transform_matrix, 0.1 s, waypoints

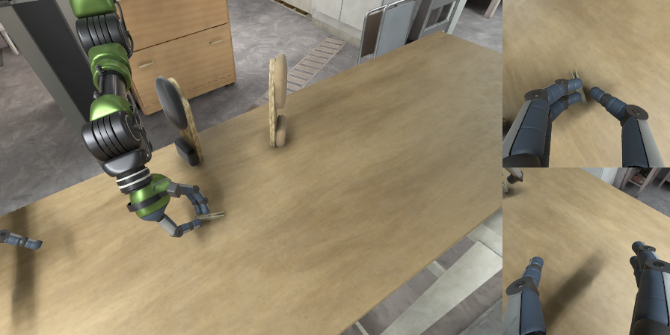R 732 14 945, 48 61 -63, 85 -49 18, 126, tips 0 -75 146, 12 74 147, -12 74 147. L 677 370 898, 7 60 -80, 85 -45 -27, 11, tips 0 14 143, 12 -14 145, -12 -14 145. Camera 1030 435 1416, -66 11 -75, 24 97 -7
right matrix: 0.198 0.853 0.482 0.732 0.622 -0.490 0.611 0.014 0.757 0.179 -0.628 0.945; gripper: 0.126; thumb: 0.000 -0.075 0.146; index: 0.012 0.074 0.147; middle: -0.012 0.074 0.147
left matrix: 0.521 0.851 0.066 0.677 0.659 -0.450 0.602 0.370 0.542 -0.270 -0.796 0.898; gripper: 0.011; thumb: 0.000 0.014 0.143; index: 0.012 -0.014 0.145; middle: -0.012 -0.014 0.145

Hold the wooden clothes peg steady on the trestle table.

right matrix: 0.195 0.856 0.478 0.732 0.623 -0.485 0.614 0.014 0.758 0.178 -0.628 0.945
left matrix: 0.572 0.819 0.030 0.669 0.639 -0.469 0.610 0.375 0.514 -0.330 -0.792 0.897; gripper: 0.017; thumb: 0.000 0.018 0.146; index: 0.012 -0.016 0.146; middle: -0.012 -0.016 0.146
